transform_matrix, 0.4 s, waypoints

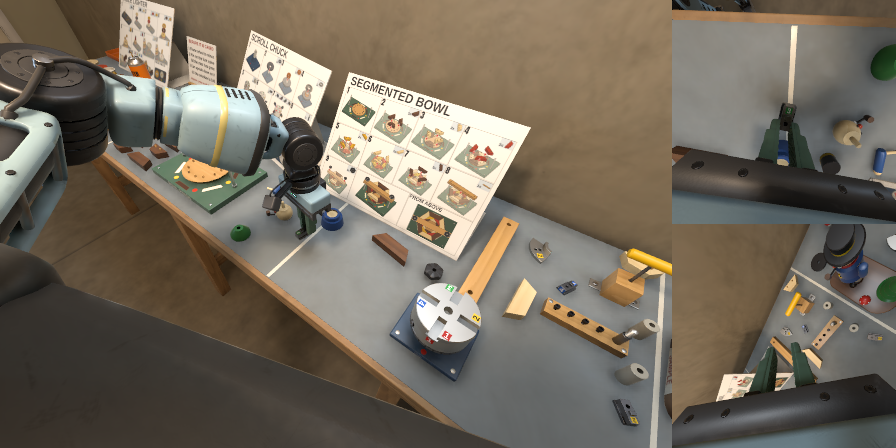R 470 -381 321, 58 0 -81, -74 -40 -53, 21. L 521 225 60, 0 -1 -100, 51 86 -1, 13. Base. Head 19 48. Camera 122 26 554, 64 21 -74, 32 -95 0
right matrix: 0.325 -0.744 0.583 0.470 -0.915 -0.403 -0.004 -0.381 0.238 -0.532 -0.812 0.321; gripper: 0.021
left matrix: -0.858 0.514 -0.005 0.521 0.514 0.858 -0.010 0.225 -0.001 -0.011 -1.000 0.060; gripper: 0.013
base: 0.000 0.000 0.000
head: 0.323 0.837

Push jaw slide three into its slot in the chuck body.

left matrix: -0.898 0.439 -0.001 0.498 0.439 0.898 -0.007 0.069 -0.002 -0.007 -1.000 0.109; gripper: 0.000
head: 0.321 0.837
